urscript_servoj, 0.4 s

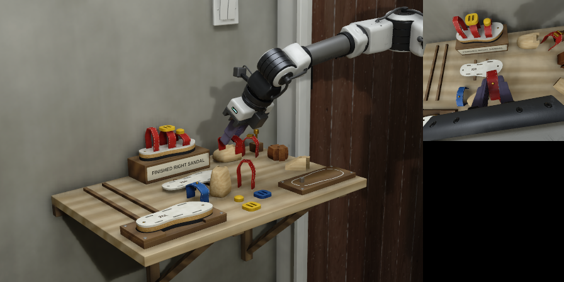R joints 4 101 -98 102 -119 74 85, 716 417 960, 57 21 -79, 35 -94 0, 21. Torso joints 651. Base. Camera -479 1044 1328, 87 -42 -27, -44 -90 -3
servoj([0.0643, 1.7585, -1.7090, 1.7782, -2.0758, 1.2879, 1.4845])
rq_move(206)
set_torso([0.651])
set_base([0.000, 0.000, 0.0000])

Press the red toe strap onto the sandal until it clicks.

servoj([-0.1864, 1.7534, -1.7186, 1.6831, -2.0661, 1.4265, 1.6523])
rq_move(255)
